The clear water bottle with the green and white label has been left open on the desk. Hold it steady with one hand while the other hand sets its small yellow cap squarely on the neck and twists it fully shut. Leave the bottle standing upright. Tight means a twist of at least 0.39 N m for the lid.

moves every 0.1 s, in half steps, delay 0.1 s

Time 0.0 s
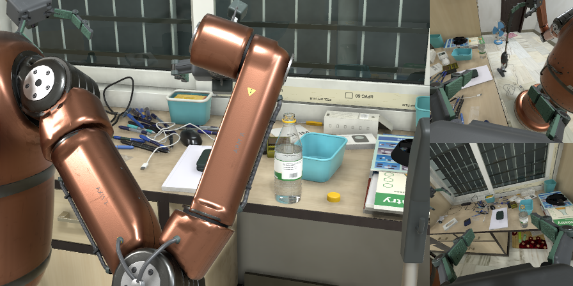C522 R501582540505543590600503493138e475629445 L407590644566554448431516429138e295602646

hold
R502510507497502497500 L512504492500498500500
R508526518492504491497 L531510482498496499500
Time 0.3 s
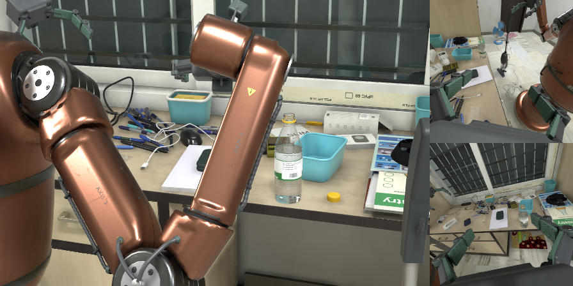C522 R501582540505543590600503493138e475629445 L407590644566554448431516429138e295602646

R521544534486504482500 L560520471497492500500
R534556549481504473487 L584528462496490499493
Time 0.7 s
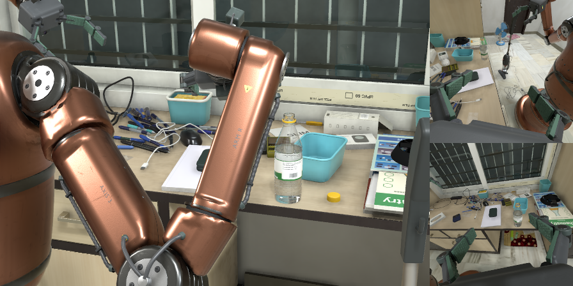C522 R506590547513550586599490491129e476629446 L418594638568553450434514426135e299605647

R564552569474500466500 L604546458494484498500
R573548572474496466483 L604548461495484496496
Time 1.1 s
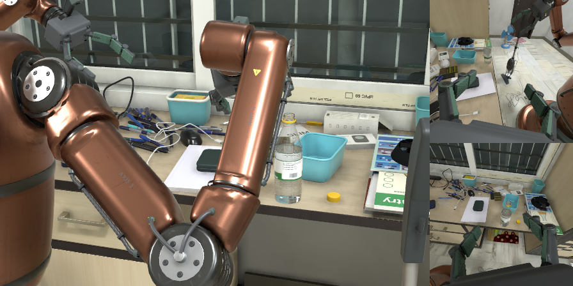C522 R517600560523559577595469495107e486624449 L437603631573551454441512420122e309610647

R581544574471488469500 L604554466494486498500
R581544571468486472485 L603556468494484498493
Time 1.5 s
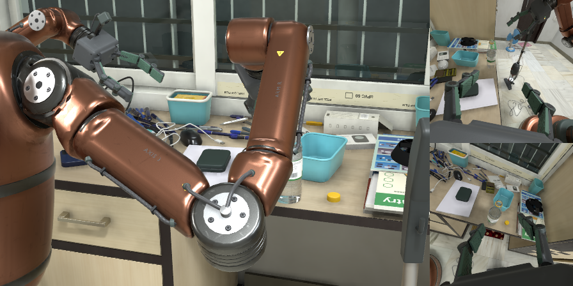C522 R532608573529568567588453510085e500613456 L456613625577548459448510415111e322616644

R575548563469480481500 L602558472493486496500
R572550560468478485490 L603560471494486495496
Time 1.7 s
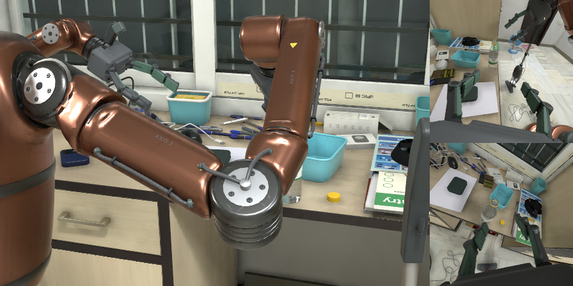C522 R539612579529573562584449520072e506607461 L465618622579547461452508413106e328619642

R566554555468476488500 L603560473494486495500
R561554551467476489487 L603558473495484496500
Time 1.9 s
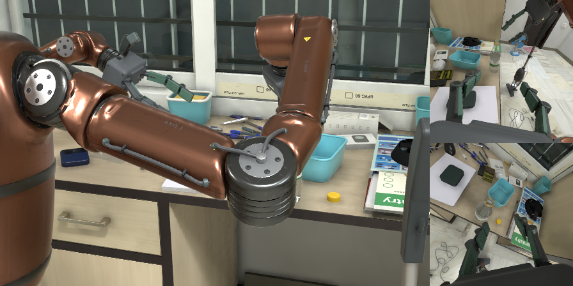C522 R545617585528578556580448531065e511600467 L475623619581545463455507411104e335623639

R554558545467474492500 L603558473494484498500
R549556541467474495491 L603558473494484498500
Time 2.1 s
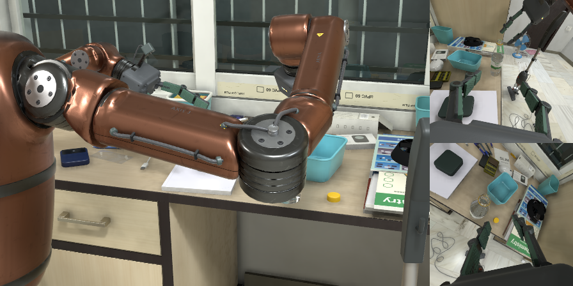C522 R551622589527582550575450543056e516594473 L484628617583544466459506409104e342626635

R542558534466474499500 L605558475493486496500e588552418
R537560530466474502500 L605556475494486495500e596564390
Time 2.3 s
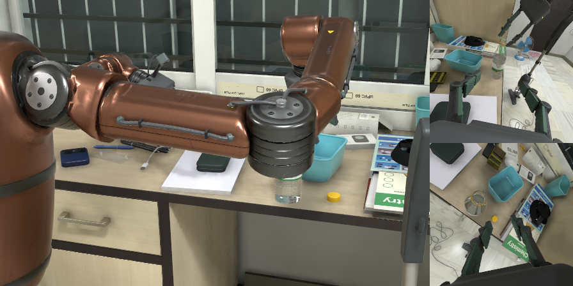C522 R555628593523587543571454554050e520587480 L494633615585542468463504407104e349629631

R531558525469478505500 L593550475495488496500e589554392
R528554519473482506500 L577540479496488499500
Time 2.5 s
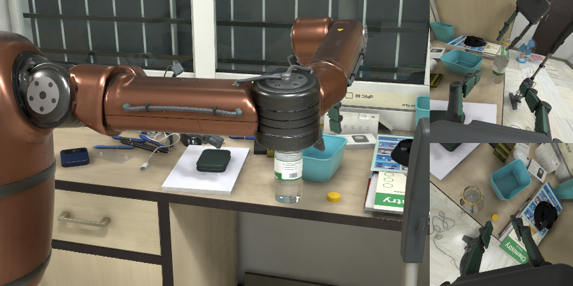C522 R558634596519592535566462564050e522581487 L503638612587540470466503406104e358634622

R525550514475486507500e518520577 L561530485496490499500e537508461
R519556514472488510500e517556584 L550522488e542494467
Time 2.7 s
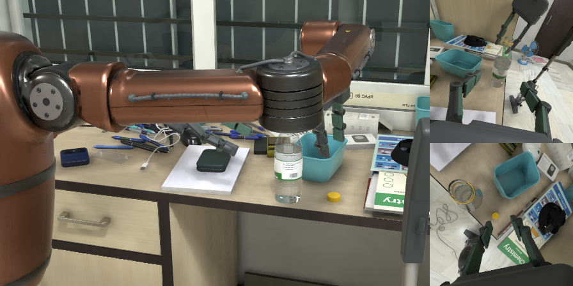C522 R561639597516595528564469571051e524577495 L510641610587540472469501405104e365637614

R517566515468490515500 L542518492497496500500
R511566515468490515500 L528508492
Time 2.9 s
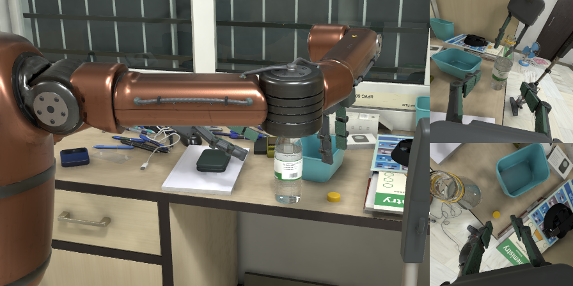C522 R563644599511597520562478575051e526581501 L515644609588539473471501404104e369637612

R505558510471492515500
R500546506477494511500
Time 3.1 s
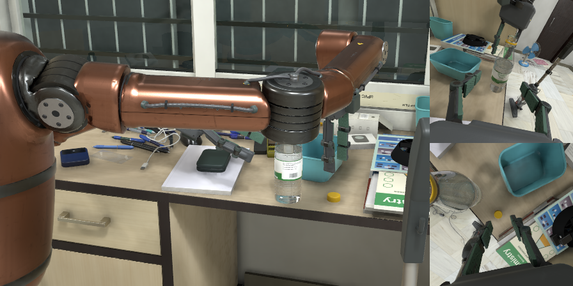C522 R564650600505599510560489579051e527587511 L517644608588539473471500404104e372635609

R500534503482496508500
R500520500
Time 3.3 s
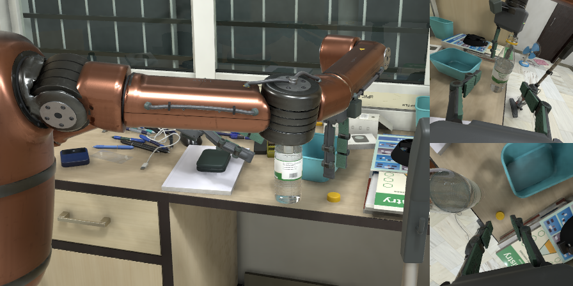C522 R564654600501600503559497580051e527591518 L517644609588539474471500404104e372635609

R500508500496498502500
hold
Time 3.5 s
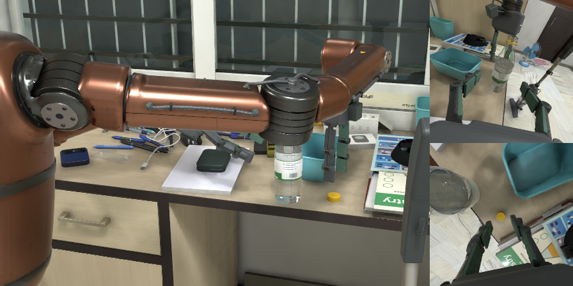C522 R564656601500600500559500581050e526593522 L517645609588539474471500404104e372635609

hold
hold
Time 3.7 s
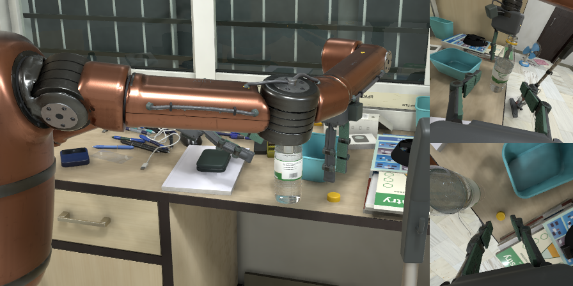C522 R564656601499600500558501581051e526593523 L517644608588539474471500404104e372635609

R497516500 L521512494
R496534499501500498497 L544524486500500500492
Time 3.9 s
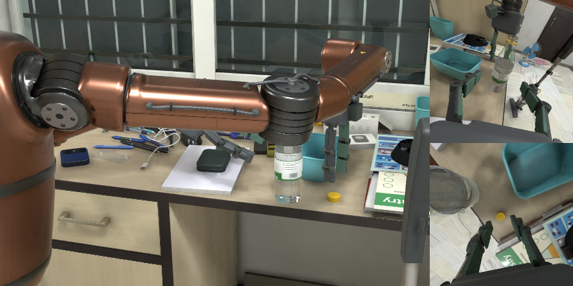C522 R564656601499600500558500581051e526593523 L517645608588539474471500404104e372635609

R497554497 L572530475
R500560497500500500495 L583528475500500500478
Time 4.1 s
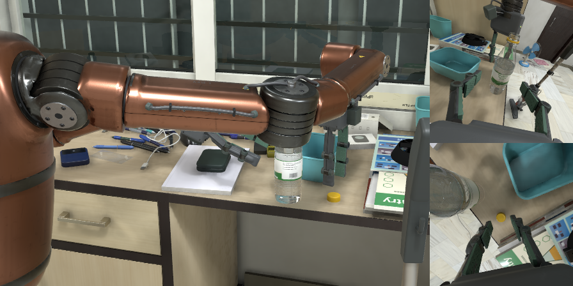C522 R564660601500600500558500581049e526594522 L522647607588539473471500404101e375634607

R498550499 L575518475
R497538500 L558508482501498498487e559438475
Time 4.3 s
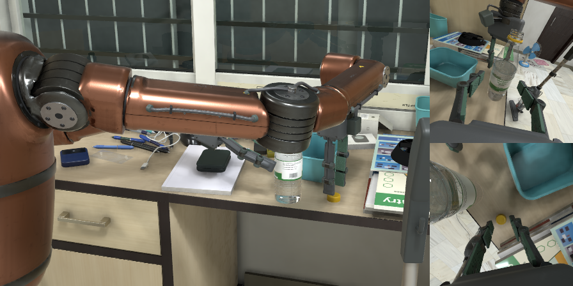C522 R564666600500600500558500581046e526596522 L530650604588539473471499404085e382629604

R498526499 L539502486e539450489
R498516499 L524498494e525462498
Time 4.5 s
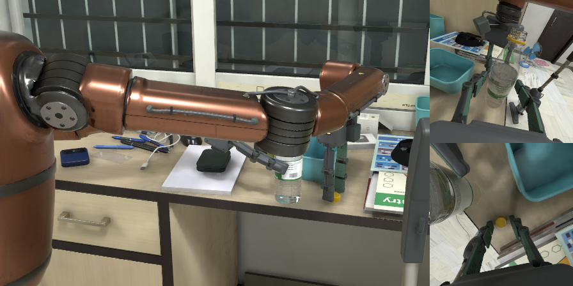C522 R564669601500600500558500581045e526598522 L535651603588539473471500404077e388624600

Le513482501
hold
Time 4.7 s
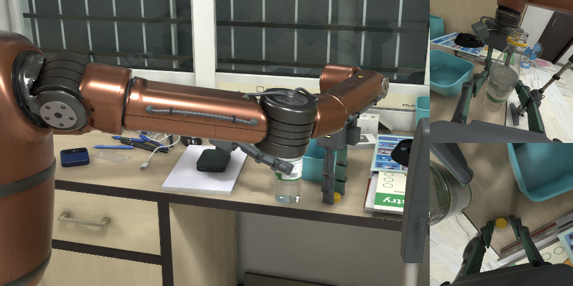C522 R564671600500600500558500581046e525599523 L537651602588539474471500404077e391620600

L500498500
R500498500500500500476 L500498500500500500478
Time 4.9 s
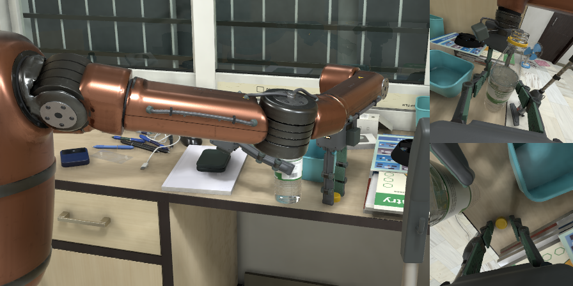C522 R564671600500600500558500581045e525599522 L537651602588539474471500404077e391619600

hold
hold
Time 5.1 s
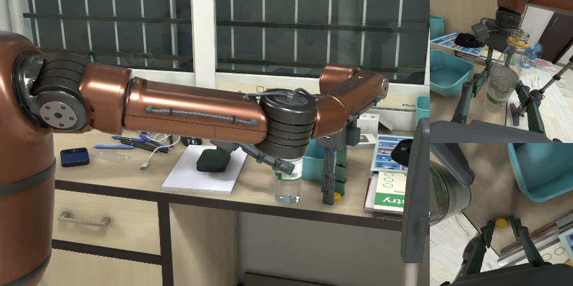C522 R564671600500600500558500581041e525599522 L537651602588539474471500404074e391619600

hold
hold
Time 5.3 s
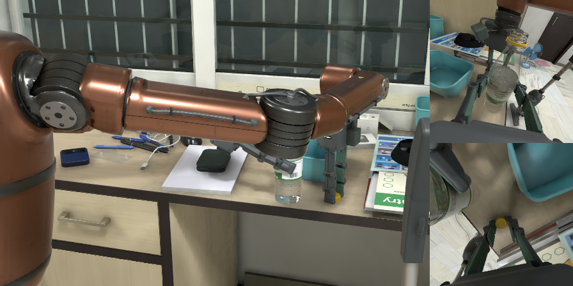C522 R564671600500600500558500581031e525599523 L537651602588539473471500404062e391618600

hold
hold
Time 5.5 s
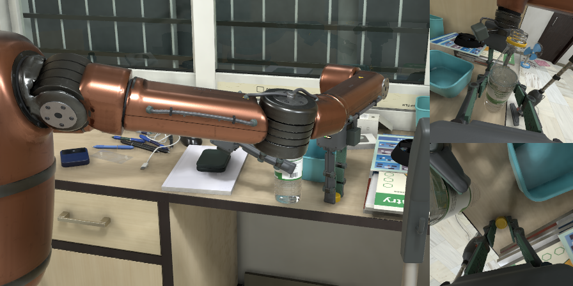C522 R564671600500600500558500581031e525599523 L537651602588539473471500404061e391619600

L499498502502500501492
hold
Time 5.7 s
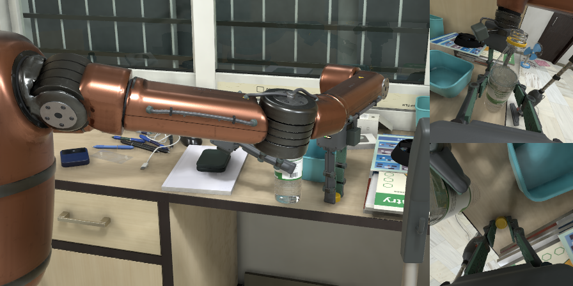C522 R564671600500600500558500581031e525599523 L537651602588539473471500404060e391619600

hold
L498498499500500500500
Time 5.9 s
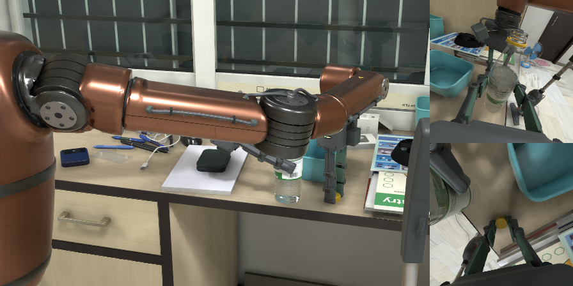C522 R564671600500600500558500581030e525599523 L537651602588539473471500404060e391618600

hold
L498498499500500500504
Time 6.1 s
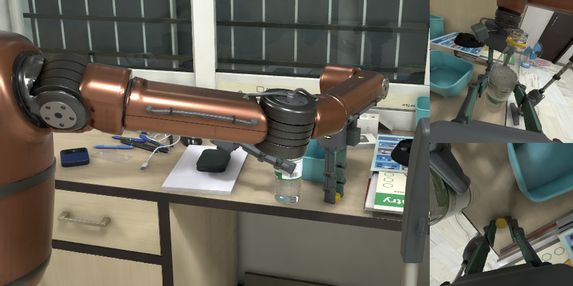C522 R564671600500600500558500581030e525599523 L537651602588539473471500404060e391618600

hold
hold
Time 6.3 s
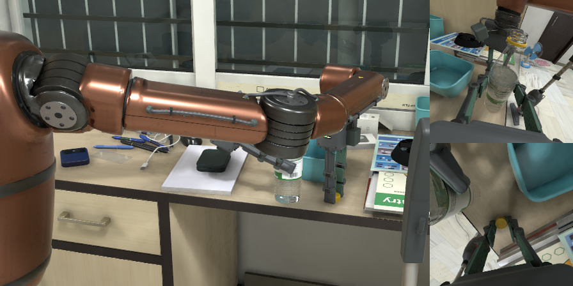C522 R564671600500600500558500581030e525599523 L537651602588539474471500404060e391618600

hold
hold
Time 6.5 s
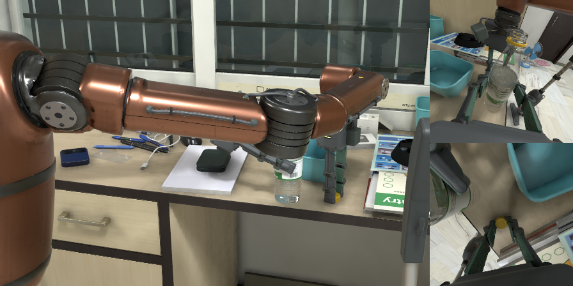C522 R564671600500600500558500581030e525599523 L537651602588539474471500404060e391618600

hold
R498496499
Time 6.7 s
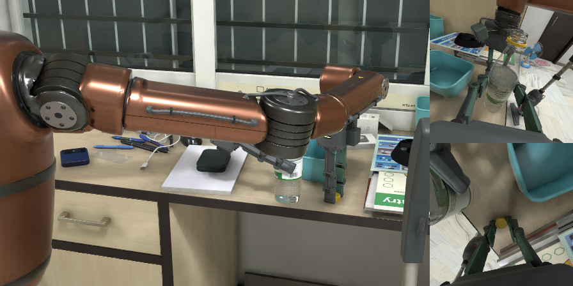C522 R564671600500600500558500581030e525599523 L537651602588539474471500404060e391619600

L498496499
hold
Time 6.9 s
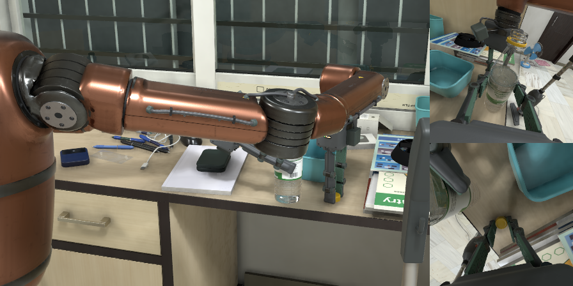C522 R564671600500600500558500581030e525599523 L537651602588539474471500404060e391619600

hold
R497476500500496500500
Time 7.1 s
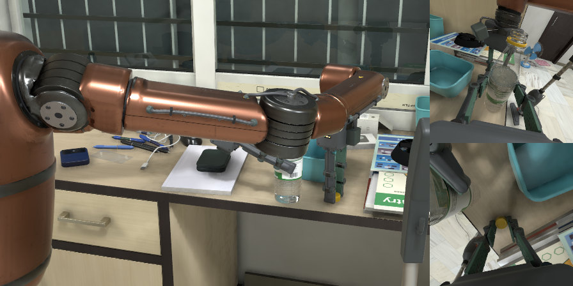C522 R564671600500600500558500581030e525599522 L537651602588539474471500404060e391619600

R496452499500492500500
R494424500501480498500
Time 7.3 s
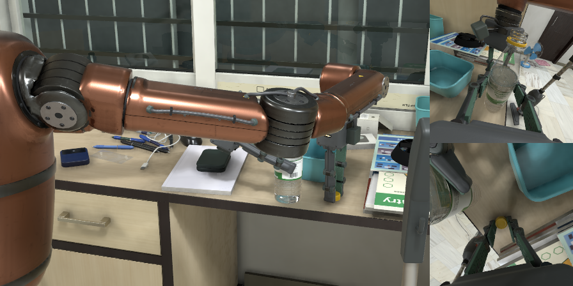C522 R564669600500600500557500582030e525598522 L537651602588539474471500404060e391618600

R492410501500468500500
R487400502500458500500
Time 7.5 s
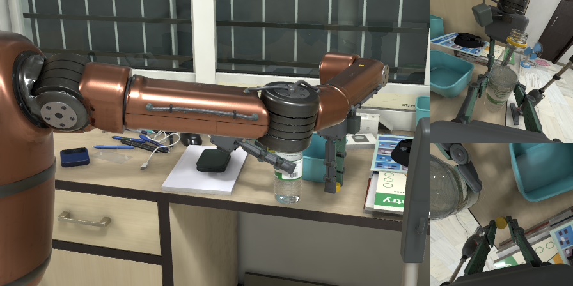C522 R563662600500600500552500586030e526595521 L537651602588539473471500404060e391618600

R486398501499454502500
R482398500500454500500e504462498
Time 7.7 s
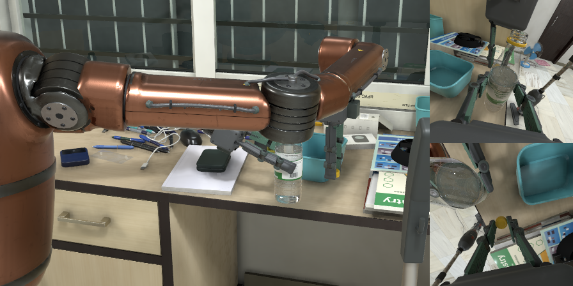C522 R562653600500600500540500592030e527591521 L537651602588539473471500404060e391618600

R479400500500454500500
R476400500500454500500
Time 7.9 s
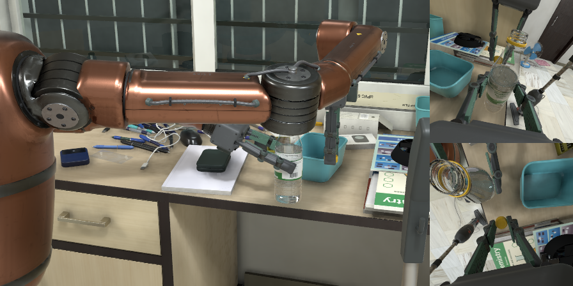C522 R561644600500600500526500597030e527587521 L537651602588539473471500404060e391618600

R473400500499454502500
R469402502499456502500
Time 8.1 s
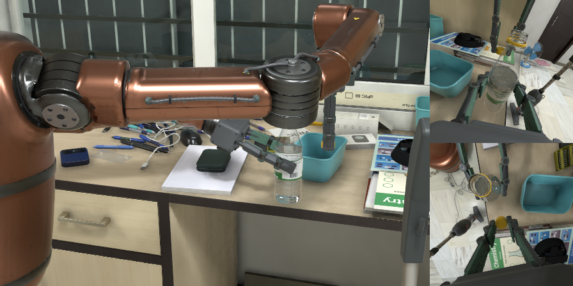C522 R559635601500600501511499599030e527584520 L537651602588539473471500404060e391618600

R465404504499456502500
R460406503498456499500e499450504
